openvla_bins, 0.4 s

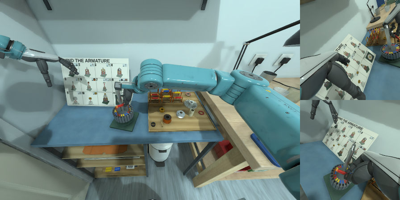R -113 14 456, -35 78 52, -33 -62 71, 0, tips 15 39 124, 16 54 125, 6 45 63. L -402 -103 465, 15 75 65, -57 60 -56, 96, tips 15 12 123, 21 -106 124, 4 -106 125. Base. Head -12 42. Camera 1302, 0 -74 -67

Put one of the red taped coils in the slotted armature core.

128 131 131 128 126 128 0 128 128 128 128 128 128 128 128 128 128 128 128 128 128 128 255 128 128 128 128 128 128 128 128 128 128 128 128 128 128
